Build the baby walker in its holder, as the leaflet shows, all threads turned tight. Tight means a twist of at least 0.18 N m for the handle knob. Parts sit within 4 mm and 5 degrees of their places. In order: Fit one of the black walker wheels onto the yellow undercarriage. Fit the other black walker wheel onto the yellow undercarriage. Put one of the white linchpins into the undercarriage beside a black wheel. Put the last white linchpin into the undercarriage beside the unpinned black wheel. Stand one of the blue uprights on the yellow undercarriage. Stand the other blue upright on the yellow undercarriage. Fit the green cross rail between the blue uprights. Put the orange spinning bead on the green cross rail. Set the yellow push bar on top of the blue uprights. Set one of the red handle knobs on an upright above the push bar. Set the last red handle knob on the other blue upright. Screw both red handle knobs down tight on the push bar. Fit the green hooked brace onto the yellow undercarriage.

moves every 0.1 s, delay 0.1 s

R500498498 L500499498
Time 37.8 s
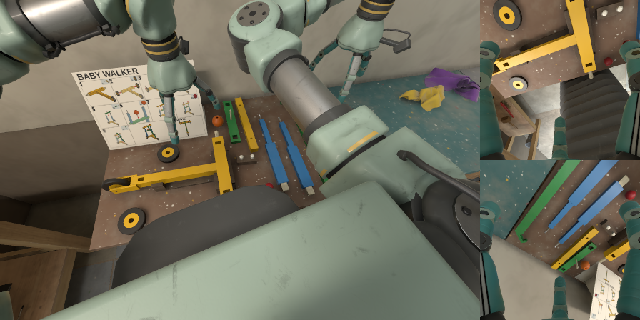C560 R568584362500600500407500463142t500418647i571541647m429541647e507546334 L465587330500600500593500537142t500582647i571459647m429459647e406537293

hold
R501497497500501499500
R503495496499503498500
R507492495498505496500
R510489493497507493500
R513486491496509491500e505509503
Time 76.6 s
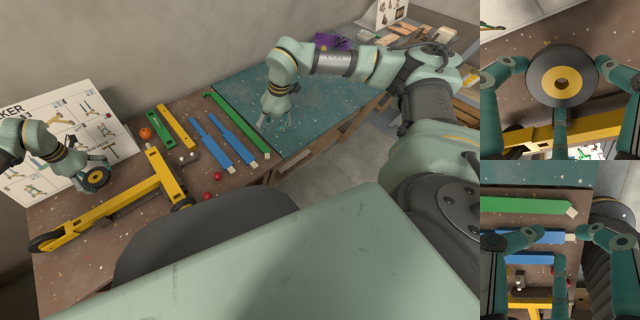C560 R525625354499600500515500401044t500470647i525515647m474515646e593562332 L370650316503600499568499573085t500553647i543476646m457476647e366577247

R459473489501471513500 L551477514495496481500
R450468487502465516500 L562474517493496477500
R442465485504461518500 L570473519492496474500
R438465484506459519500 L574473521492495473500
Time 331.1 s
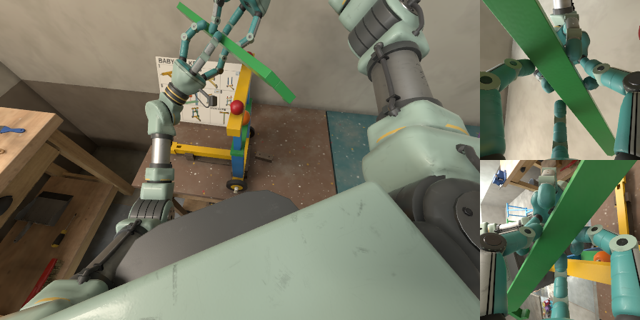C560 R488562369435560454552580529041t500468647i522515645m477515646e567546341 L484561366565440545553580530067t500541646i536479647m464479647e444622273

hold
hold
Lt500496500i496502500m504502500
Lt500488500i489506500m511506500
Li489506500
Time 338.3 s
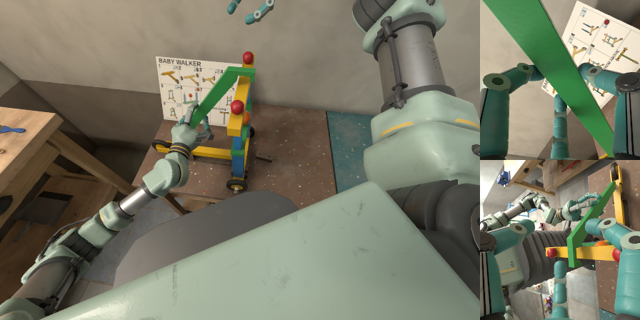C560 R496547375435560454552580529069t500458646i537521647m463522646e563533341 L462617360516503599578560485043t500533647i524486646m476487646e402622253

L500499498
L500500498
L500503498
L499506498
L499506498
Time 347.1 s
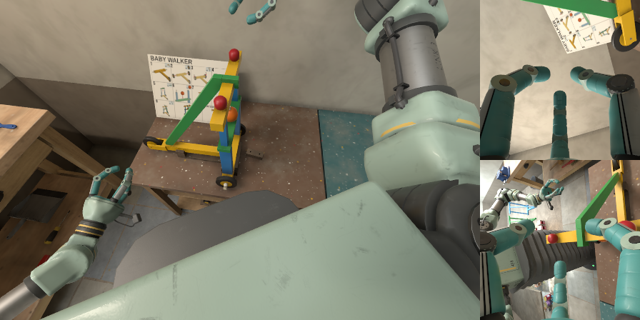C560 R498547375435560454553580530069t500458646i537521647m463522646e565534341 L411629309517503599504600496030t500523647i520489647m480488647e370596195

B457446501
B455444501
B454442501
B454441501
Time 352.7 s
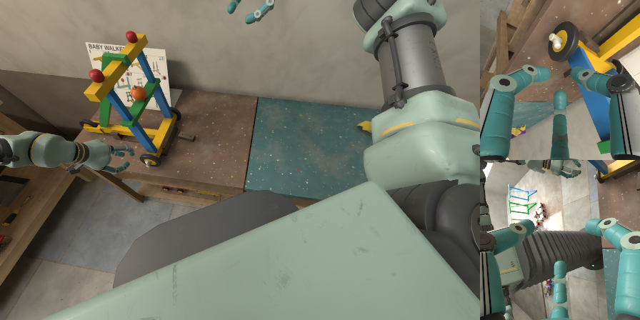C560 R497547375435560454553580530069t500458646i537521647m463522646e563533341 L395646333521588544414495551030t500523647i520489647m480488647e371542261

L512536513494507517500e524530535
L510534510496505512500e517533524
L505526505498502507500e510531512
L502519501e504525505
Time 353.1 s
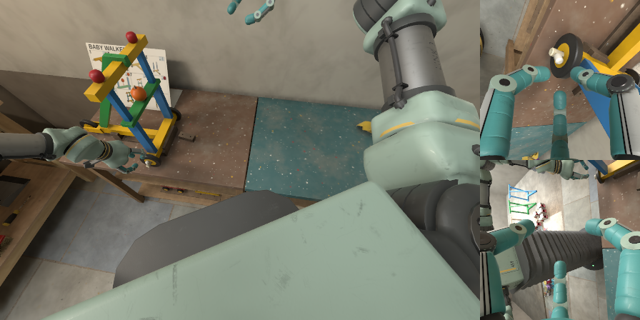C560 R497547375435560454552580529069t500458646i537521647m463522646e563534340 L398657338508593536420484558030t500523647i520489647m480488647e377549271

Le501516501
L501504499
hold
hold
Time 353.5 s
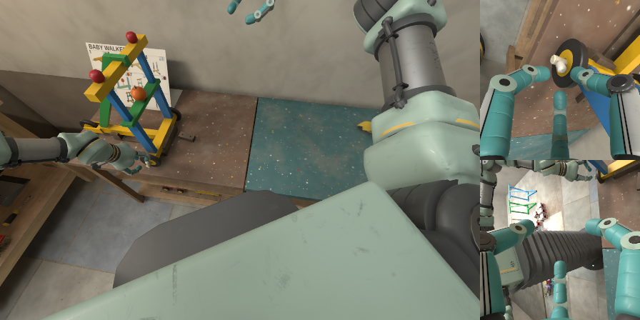C560 R497547375435560454552580530069t500458646i537521647m463522646e564533341 L398662339505593536421482559030t500523647i520489647m480488647e378555272

hold
hold
hold
hold
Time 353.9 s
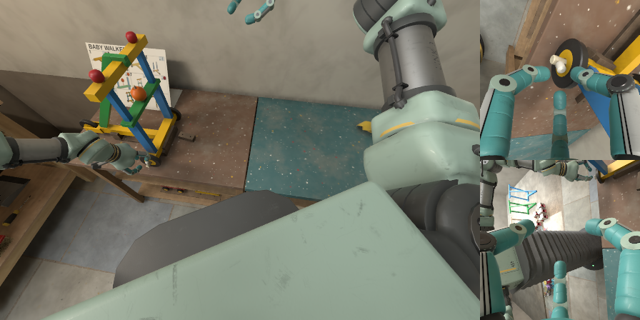C560 R497547375435560454552580529069t500458646i537521647m463522646e563533340 L398662339505593536421482559030t500523647i520489647m480488647e378555272

L501498496
hold
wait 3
L501502499t500499500m501501500
L501506500e501511500
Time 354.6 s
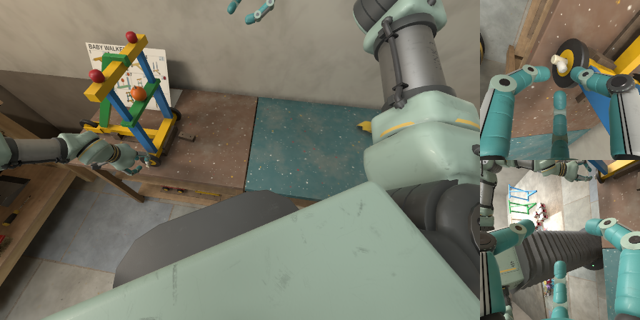C560 R497547375435560454552580530069t500458646i537521647m463522646e563533341 L398662338505593536421482559030t500523647i520489647m480488647e378555272

L501512501500501500500e502520501
L501517502e502528500
L501519503e503531500
L501519504e504531500
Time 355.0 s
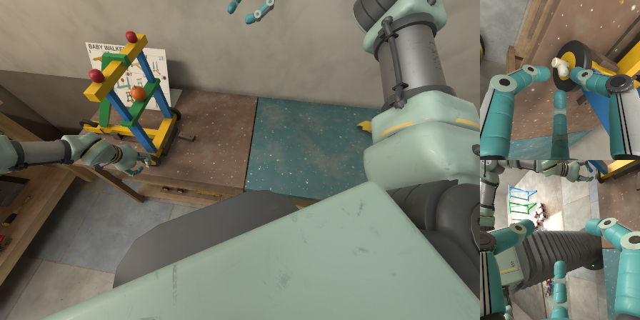C560 R497547375435560454552580530069t500458646i537521647m463522646e563533341 L398665339506593536421482559029t500522646i520489647m481489647e378559272

L501515504e504525499
L501510504e505521502
L502505503e504516501
L502503503e503513500
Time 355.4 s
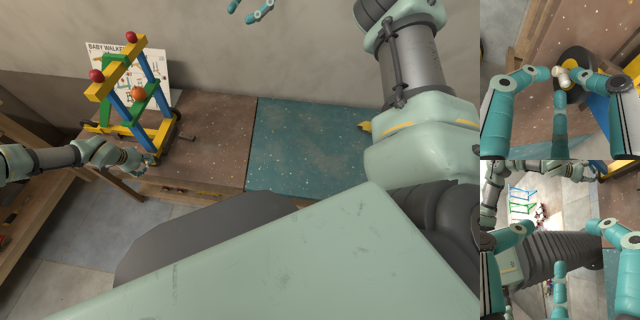C560 R497547375435560454552580530069t500458646i537521647m463522646e563533341 L399671341506593536421482559029t500522646i520489647m481489647e378567271

hold
hold
hold
Lm499500500
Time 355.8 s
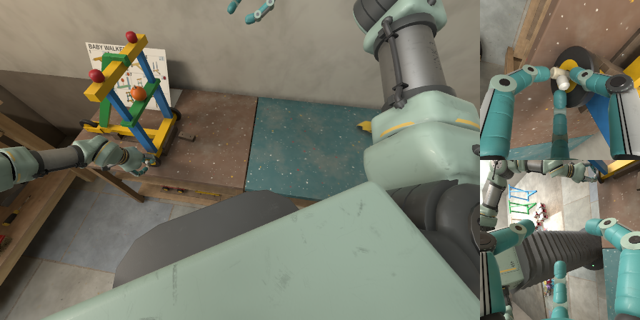C560 R497547375435560454552580529069t500458646i537521647m463522646e563533341 L399672342506593536421482559028t500522646i520489647m481489647e379570270

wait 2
Lt500501500
hold
L499498499
L498498499
L497498499
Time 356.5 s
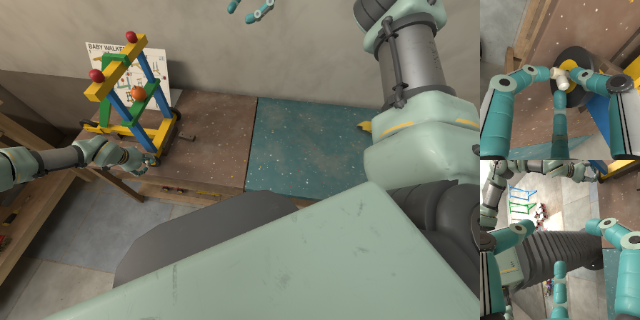C560 R497547375435560454552580530069t500458646i537521647m463522646e563533341 L399672342506593536421482559029t500522646i520489647m481489646e379570270

L497498499t500501501m499500500
hold
L499499499m499500500
hold
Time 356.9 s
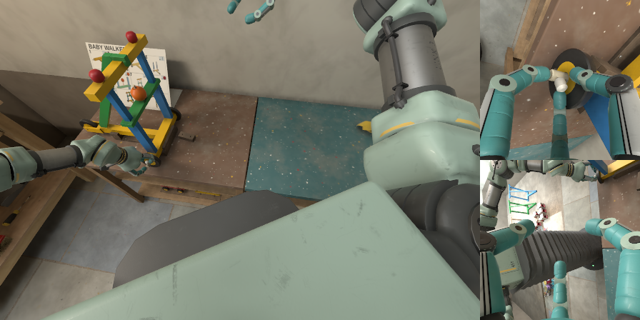C560 R497547375435560454552580530069t500458646i537521647m463522646e563533341 L398672342506593536421482559029t500522647i520489647m480488647e378570270

hold
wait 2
L500499499
Lm499501500
Lt500502500
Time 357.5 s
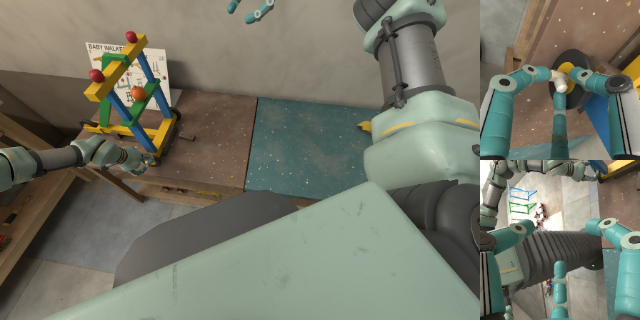C560 R497547375435560454552580530069t500458646i537521647m463522646e563533341 L397672343506593536422482559029t500522647i520489647m480488647e378570270

Lm499502500
hold
hold
Lm500502501
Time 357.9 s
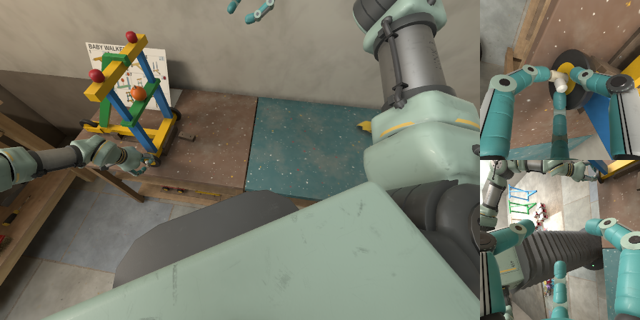C560 R497547375435560454552580530069t500458646i537521647m463522646e563533341 L397672343506593536422482559030t500523646i520489647m480488646e378570270

hold
hold
hold
Lt500501501m499502500
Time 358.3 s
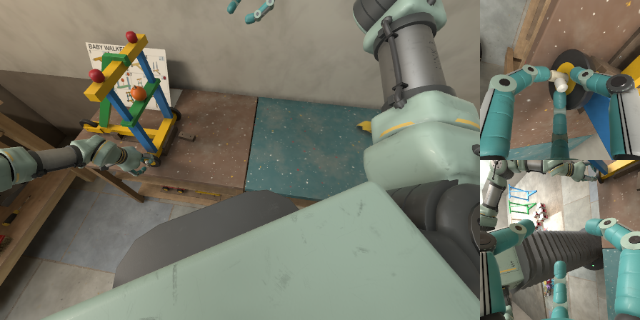C560 R497547375435560454552580530069t500458646i537521647m463522646e563533341 L397672343506593536422482559029t500523646i520489647m481489647e378570270

hold
Lt500503501i501499500m497501499
hold
L501499499t500504501
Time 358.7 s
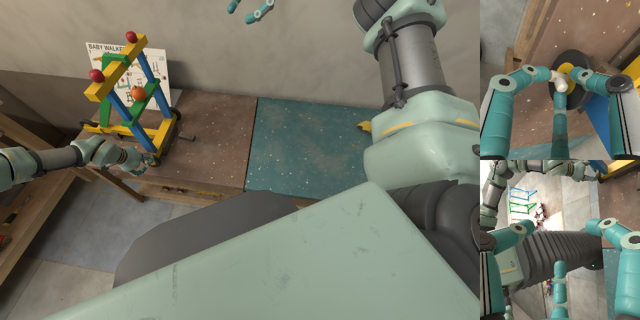C560 R497547375435560454552580530069t500458646i537521647m463522646e563533341 L397672343506593536422482559029t500523647i520489647m481489647e378570270

L503498498m497500500
L504498498
L504497497
L504495495m498499501e498503496
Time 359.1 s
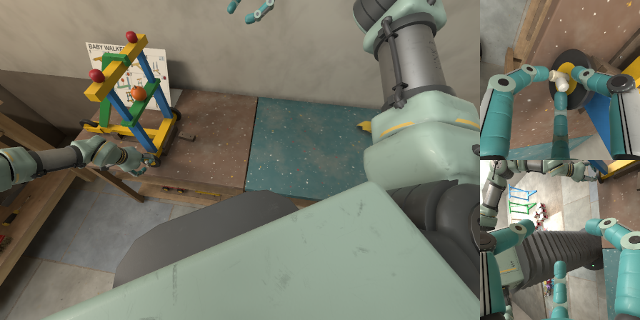C560 R497547375435560454552580530069t500458646i537521647m463522646e563533341 L398672342506593536421482559032t500525647i521488647m479489646e378570270

L504490494t500502500e496502495
L502484492m500499501e492497490
L501477490t500499499m501499500
L500468488t500498500
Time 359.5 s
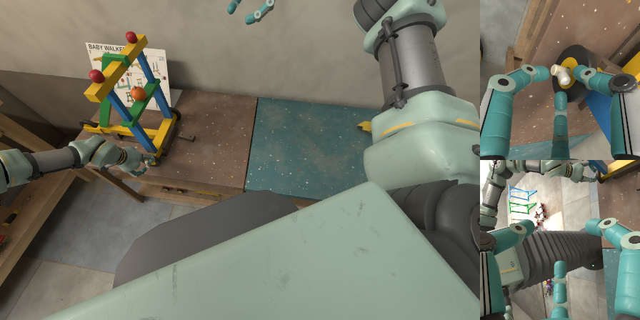C560 R497547375435560454552580529069t500458646i537521647m463522646e563533340 L399669341506593536421482559035t500527647i521488647m478488647e377570268

L501458487t500498500
L502452485m501500500
L503451485
L503457486e491469490
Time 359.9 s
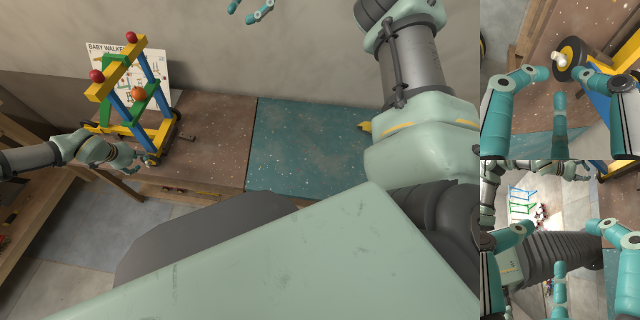C560 R497547375435560454552580529069t500458646i537521647m463522646e563534341 L399657337506593536421482559033t500525647i521488647m479488647e372562263

L503465488e494475493
L502476491
hold
hold
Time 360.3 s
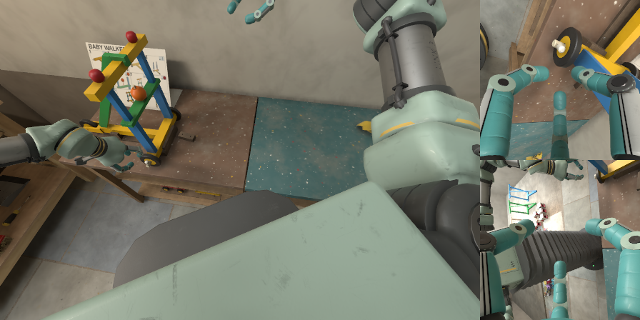C560 R497547375435560454552580529069t500458646i537521647m463522646e563533341 L399646334506593536421482559032t500524647i521488647m479488647e369553259

L501498498
hold
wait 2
B503501505
B509503512
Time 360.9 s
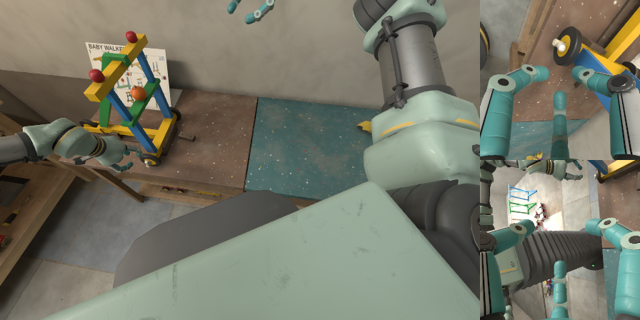C560 R497547375435560454552580530069t500458646i537521647m463522646e563533341 L399645333506593536421482559032t500524647i521488647m479488647e369552259

B516506522
B523509532
B529512541
L497501500500500500500 B535515549
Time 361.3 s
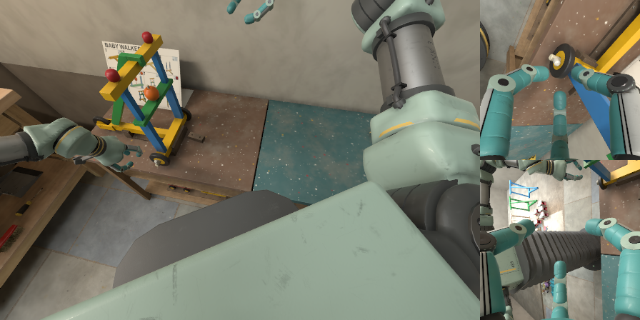C560 R496547376434560454552580529069t500458646i537521647m463522646e564533340 L399645334505593536422482559032t500524647i521488647m479488647e369552261

B539517556
B544519563
B547520567
B549521571
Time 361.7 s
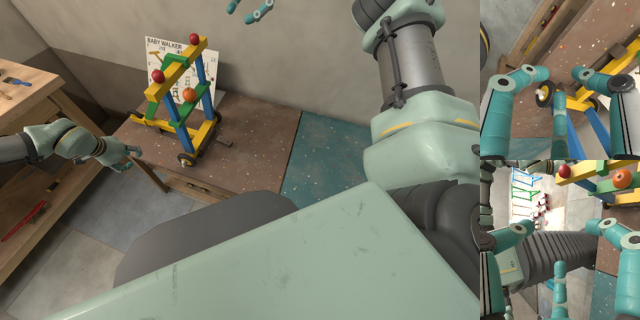C560 R496547375435560454552580529069t500458646i537521647m463522646e567533337 L399645334505593536422482559032t500524647i521488647m479488647e371552260

B551522574
B552523575
B552523574
B551523573
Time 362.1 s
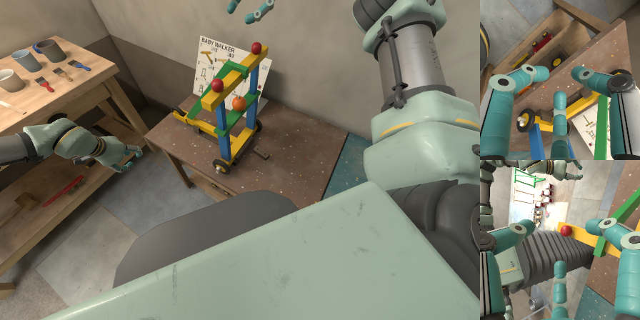C560 R496547375435560453552580529069t500458646i537521647m463522646e567533336 L399645333505593536422482559032t500524647i521488647m479488647e371552260

B549522571
B546520566
B542518560
B538516554
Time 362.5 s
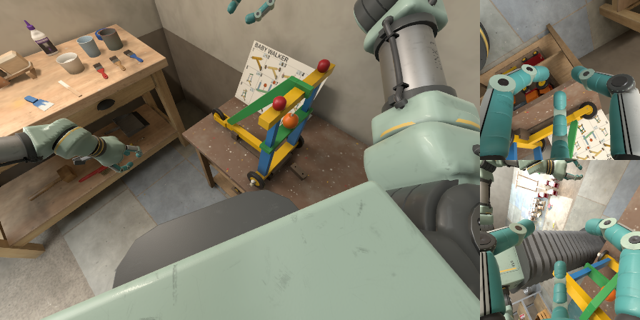C560 R497547374435560453553580529069t500458646i537521647m463522646e568533337 L400645333506593536422482559032t500524647i521488647m479488647e372552259

B533514547
B527511539
B521508530
B514506520
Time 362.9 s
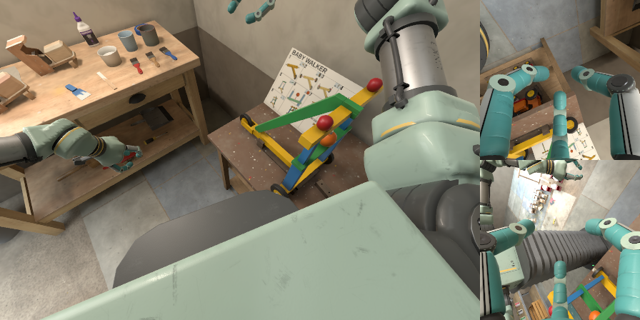C560 R497547374435560453553580529069t500458646i537521647m463522646e567533338 L400645333506593536422482559032t500524647i521488647m479488647e371552258

B507503510
L503497498
R503499495
hold
